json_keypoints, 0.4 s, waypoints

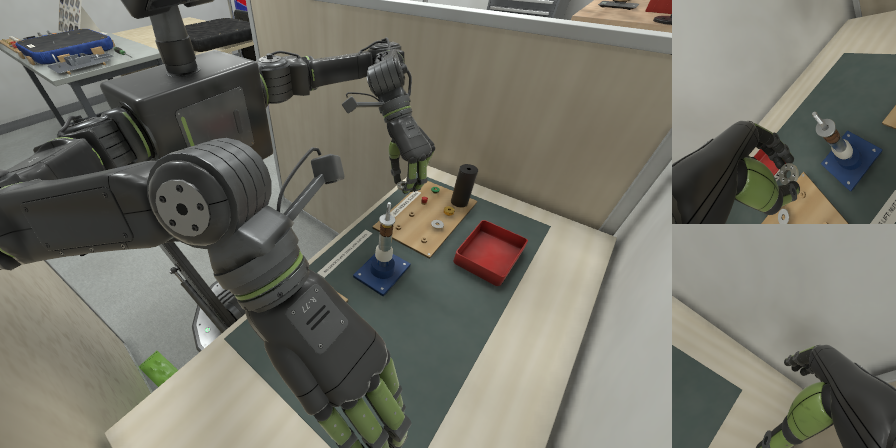R 653 -244 310, 0 0 -100, 100 0 0, 96, tips 15 -12 123, 21 106 124, 4 106 125, -13 107 122, -28 104 102. L 461 202 210, 2 -1 -100, -94 33 -3, 22, tips 15 -27 124, 23 -64 125, 7 -65 126, -10 -41 58, -21 -41 53. Base. Camera 739 -344 645, -49 55 -68, 77 64 -3
{"right": {"points": [653.6, -243.9, 430.3, 595.2, -243.9, 310.5, 711.2, -243.9, 310.1], "thumb": [14.9, -12.0, 123.1], "index": [21.1, 105.7, 124.2], "middle": [3.9, 106.3, 125.3], "ring": [-12.6, 106.7, 121.6], "little": [-28.2, 104.4, 102.2]}, "left": {"points": [458.2, 203.1, 330.1, 440.9, 208.8, 209.6, 480.8, 194.8, 210.7], "thumb": [15.4, -27.2, 124.2], "index": [23.3, -63.9, 125.4], "middle": [6.6, -65.1, 125.5], "ring": [-9.5, -40.5, 58.4], "little": [-21.1, -40.6, 52.8]}, "base": [0.0, 0.0, 0.000]}

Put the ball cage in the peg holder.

{"right": {"points": [653.5, -244.1, 430.2, 595.3, -244.0, 310.3, 711.3, -244.0, 310.1]}, "left": {"points": [442.2, 276.8, 273.3, 432.2, 280.0, 153.0, 457.6, 271.1, 153.6], "thumb": [15.3, -33.5, 123.0], "index": [22.9, -61.6, 124.9], "middle": [6.5, -60.4, 124.0], "ring": [-10.1, -41.1, 57.7], "little": [-20.8, -41.1, 52.3]}, "base": [0.2, -0.1, 0.000]}
